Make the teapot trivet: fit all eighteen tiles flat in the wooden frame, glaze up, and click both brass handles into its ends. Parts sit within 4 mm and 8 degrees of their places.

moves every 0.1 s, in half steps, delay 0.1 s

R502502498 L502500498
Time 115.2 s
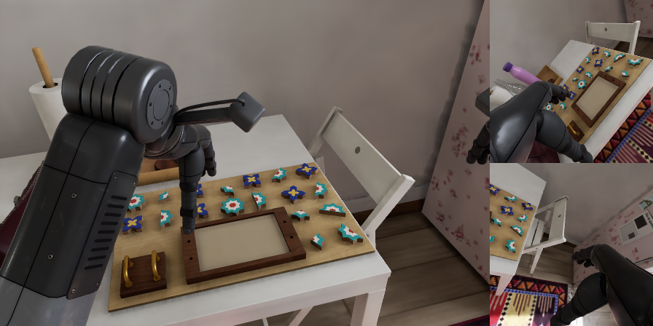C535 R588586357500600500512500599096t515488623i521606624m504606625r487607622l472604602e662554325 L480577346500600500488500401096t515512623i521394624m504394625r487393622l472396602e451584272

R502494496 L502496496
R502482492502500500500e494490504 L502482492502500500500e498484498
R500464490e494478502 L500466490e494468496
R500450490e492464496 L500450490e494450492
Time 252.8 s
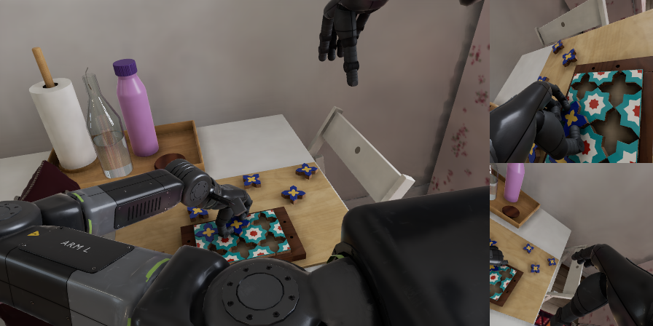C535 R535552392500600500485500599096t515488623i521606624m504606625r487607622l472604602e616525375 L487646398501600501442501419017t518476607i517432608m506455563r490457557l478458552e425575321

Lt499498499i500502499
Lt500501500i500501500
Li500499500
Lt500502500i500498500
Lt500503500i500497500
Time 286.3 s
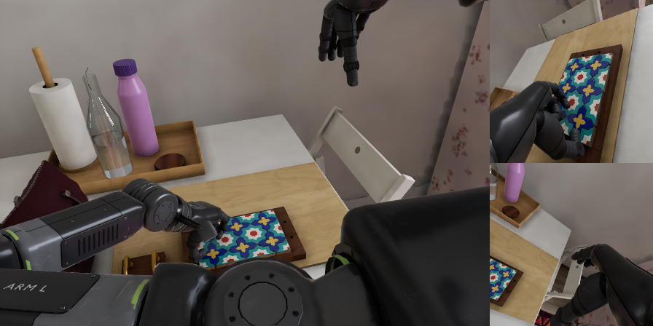C535 R535552392500600500485500599096t515488623i521606624m504606625r487607622l472604602e616526375 L475640379501600501445501417023t516480607i517427608m506456574r490460566l478461559e419570297

hold
hold
L496492500496510504500t501497500i500503500
L488486498492520506500t501494500i500505500
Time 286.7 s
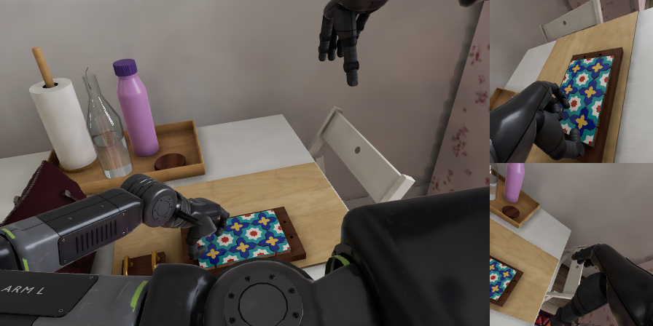C535 R535552392500600500485500599096t515488623i521606624m504606625r487607622l472604602e616526375 L474638379500600500443500418022t516479607i517428608m506456574r490460566l478461559e419569297

L476486496490528508500i500505500
L466496494490532508500i500505500
L456500492490534510500i501505500
L452502492490534512500t500499500
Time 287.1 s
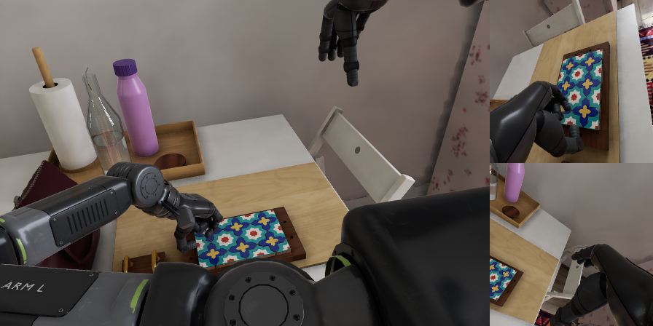C535 R535552392500600500485500599096t515488623i521606624m504606625r487607622l472604602e616526375 L467636378494600493427491432013t517473607i517434608m506456574r490460566l478461559e419568298

L450500490492534512500t500498500
L450500490492534512500t500497500
L450500490492532512500t500499499i500503499r500500499
L450502490492534514500t500497498i500505498m500500497r500500497l500500498
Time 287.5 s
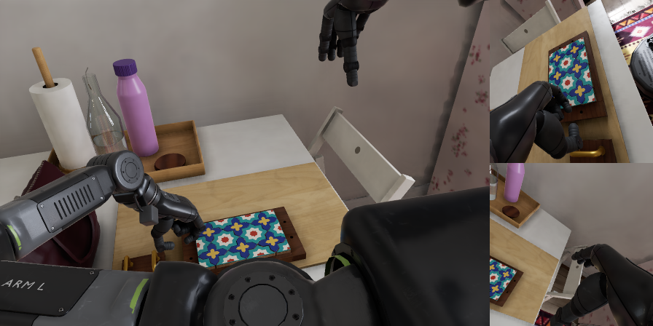C535 R535552392500600500485500599096t515488623i521606624m504606625r487607622l472604602e616526375 L456636376484598490415481451009t517471607i518437608m506456574r490459566l478461559e419568300

L456502490494534514500t500500499i500501500m500500501r500501500l501500500
L462504492496532514500t501499501i500498501m500500501r500500501
L476510494496528512500m500500502l500500501
L484514496496522510500
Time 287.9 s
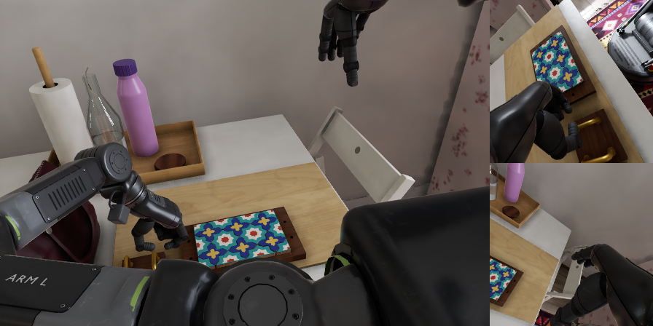C535 R535552392500600500485500599096t515488623i521606624m504606625r487607622l472604602e616526375 L448637374473596492408472472008t518470607i518437608m506456574r490460566l479461559e420568302

L494512496498514508500e502492510
hold
hold
hold
